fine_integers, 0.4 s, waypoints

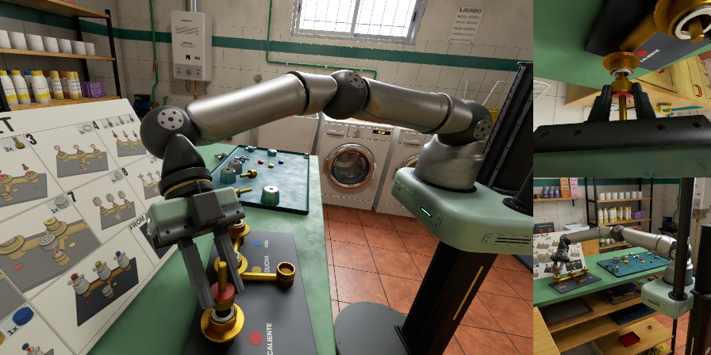R 608 426 960, -42 58 -70, -80 -60 -2, 29. Base. Camera 578 654 1210, -5 -92 -39, -100 2 8
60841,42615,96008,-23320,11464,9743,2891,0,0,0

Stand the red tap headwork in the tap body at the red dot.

60809,42631,94974,-23319,11464,9752,0,-16,0,-2
